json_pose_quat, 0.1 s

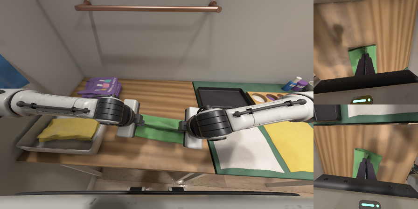R 371 -113 830, 40 6 -92, -91 13 -39, 4. L 408 75 830, 39 -17 -90, 90 -13 42, 4. Base. Head 0 50. Camera 147 0 1279, 64 0 -77, 0 -100 0
{"right": {"position": [0.371, -0.113, 0.830], "rotation": [0.172, -0.648, 0.733, -0.114], "gripper": 0.004}, "left": {"position": [0.408, 0.075, 0.830], "rotation": [0.196, 0.744, 0.631, 0.097], "gripper": 0.004}, "base": [0.000, 0.000, 0.000], "head": [0.001, 0.872]}

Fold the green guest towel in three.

{"right": {"position": [0.364, -0.112, 0.817], "rotation": [0.186, -0.649, 0.727, -0.126], "gripper": 0.000}, "left": {"position": [0.401, 0.076, 0.817], "rotation": [0.212, 0.743, 0.626, 0.109], "gripper": 0.000}}
